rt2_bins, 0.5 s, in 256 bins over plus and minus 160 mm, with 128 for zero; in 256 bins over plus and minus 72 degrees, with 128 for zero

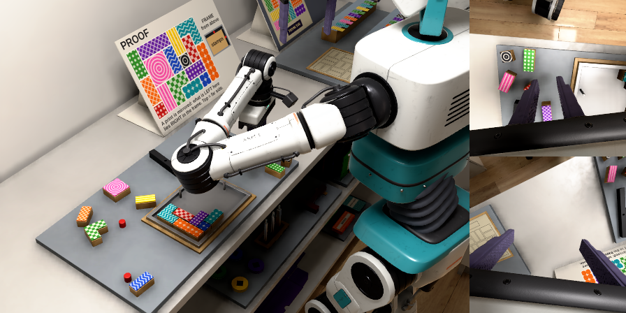R 498 -82 263, 1 0 -100, 26 97 1, 128. L 324 235 96, 0 1 -100, -49 87 1, 34. Base. Camera -518 945 992, 61 -47 -63, -61 -79 0

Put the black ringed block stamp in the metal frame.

0 128 128 128 128 128 128 0 124 59 115 128 128 137 186 128 128 128
